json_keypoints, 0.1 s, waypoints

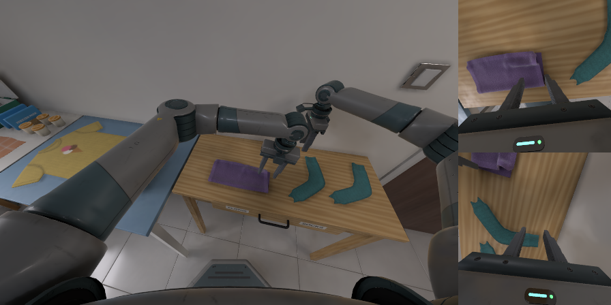R 651 -362 893, -3 1 -100, 99 -14 -3, 47. L 508 -168 868, 3 12 -99, -26 -96 -12, 55. Base. Head 0 48. Camera 135 -3 1417, 67 0 -75, 0 -100 0
{"right": {"points": [655.3, -362.7, 1012.6, 618.0, -357.1, 893.8, 684.7, -366.8, 891.6]}, "left": {"points": [504.0, -182.2, 987.1, 498.0, -204.0, 863.4, 517.7, -132.1, 872.6]}, "base": [0.0, 0.0, 0.000], "head": [-0.002, 0.837]}

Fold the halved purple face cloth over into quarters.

{"right": {"points": [655.1, -362.5, 1012.6, 618.0, -356.9, 893.8, 684.6, -367.0, 891.6]}, "left": {"points": [509.7, -182.7, 961.6, 503.9, -204.1, 837.9, 523.3, -132.9, 847.0]}, "base": [-0.2, 0.4, 0.000], "head": [-0.016, 0.841]}
